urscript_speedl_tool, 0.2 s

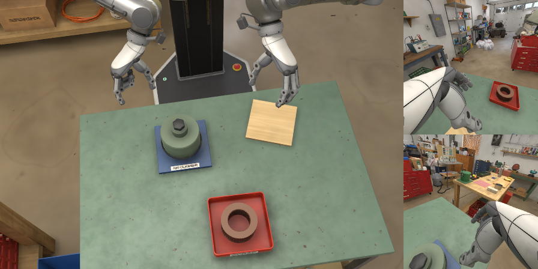R -221 999 656, 20 92 -35, -88 2 -47, 53, tips 11 3 134, 16 99 135, 6 47 80, -11 43 71. L 135 934 611, -31 88 -36, -76 0 66, 79, tips 11 -3 134, 25 -99 136, 6 -99 136, -11 -99 131. Base. Camera 1236, -3 89 46, 100 4 0

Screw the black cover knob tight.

speedl(in_tool([-0.052, 0.045, -0.048, 0.10, 0.24, -0.29]), a=5) # right
rq_move(122) # right
set_thumb([0.000, 0.000, 0.000]) # right
set_index([0.000, 0.000, 0.000]) # right
set_middle([0.000, 0.000, 0.000]) # right
set_ring([0.000, 0.000, 0.000]) # right
speedl(in_tool([0.002, 0.004, 0.000, 0.00, 0.00, 0.00]), a=5) # left
rq_move(60) # left
set_thumb([0.000, 0.000, 0.000]) # left
set_index([0.000, 0.000, 0.000]) # left
set_middle([0.000, 0.000, 0.000]) # left
set_ring([0.000, 0.000, 0.000]) # left
set_base([0.000, 0.000, 0.00])
